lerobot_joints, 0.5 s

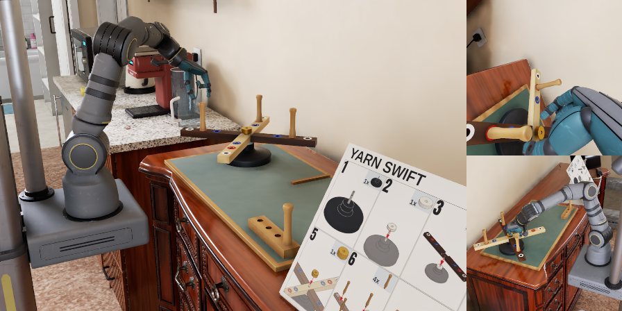R joints 17 17 72 94 -59 73 53, 444 223 203, 5 -35 -94, 99 12 1, 24, tips 13 14 105, 13 65 106, 5 36 62. Torso joints 592. Base. Camera -118 -1275 565, 38 86 -33, 91 -41 -2
{"j1.pos": 17.0, "j2.pos": 17.4, "j3.pos": 72.2, "j4.pos": 94.1, "j5.pos": -59.3, "j6.pos": 73.2, "j7.pos": 53.4, "grip.pos": 30, "thumb_x.pos": 12.6, "thumb_y.pos": 14.0, "thumb_z.pos": 104.5, "index_x.pos": 13.0, "index_y.pos": 65.1, "index_z.pos": 105.8, "middle_x.pos": 5.1, "middle_y.pos": 36.3, "middle_z.pos": 62.3, "t1.pos": 592.2, "forward.pos": 0.0, "left.pos": 0.0, "turn_left.pos": 0.0}

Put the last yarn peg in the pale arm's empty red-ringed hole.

{"j1.pos": 33.1, "j2.pos": -16.1, "j3.pos": 56.6, "j4.pos": 108.9, "j5.pos": -21.2, "j6.pos": 50.7, "j7.pos": 24.6, "grip.pos": 30, "thumb_x.pos": 12.6, "thumb_y.pos": 14.1, "thumb_z.pos": 104.5, "index_x.pos": 13.1, "index_y.pos": 65.2, "index_z.pos": 105.8, "middle_x.pos": 5.1, "middle_y.pos": 36.3, "middle_z.pos": 62.5, "t1.pos": 591.6, "forward.pos": 0.0, "left.pos": 0.0, "turn_left.pos": 0.0}
